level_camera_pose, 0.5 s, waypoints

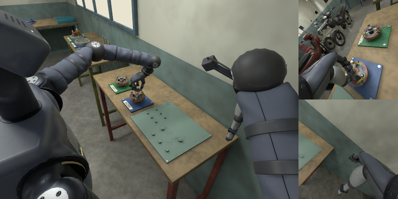R 247 316 304, 0 100 0, 83 0 56, 96, tips 15 -12 123, 21 106 124, 4 106 125, -13 107 122, -28 104 102. L -73 565 877, 1 100 0, 99 -1 -12, 18, tips 15 -30 124, 24 -62 126, 6 -63 124, -10 -43 56, -22 -42 51. Base. Camera 672, 0 60 80, 100 0 0
R562579326500600500583500556096t500500500i500500500m500500500r500500500l500500500 L482641469501600500599499488018t500500500i500500500m500500500r500500500l500500500 B500500500

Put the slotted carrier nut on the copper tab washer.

L480644470500600500599500489003t502487496i498509497m500505498l501501501
